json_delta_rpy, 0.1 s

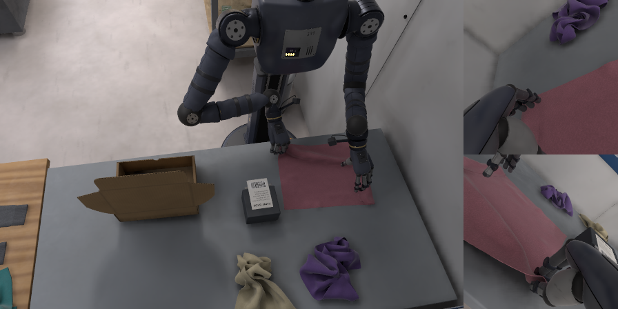R 311 -52 24, 16 3 -99, 97 16 17, 0, tips 17 42 124, 22 52 126, 7 47 125, -13 47 122, -27 49 109. L 477 179 49, 1 1 -100, -98 -19 -1, 96, tips 15 10 124, 21 -104 125, 4 -104 126, -13 -104 121, -28 -99 105. Base. Camera 956 -385 1196, -48 10 -87, 15 99 3

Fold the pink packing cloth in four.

{"left": {"position": {"x": 0.2, "y": -0.3, "z": -6.3}}}
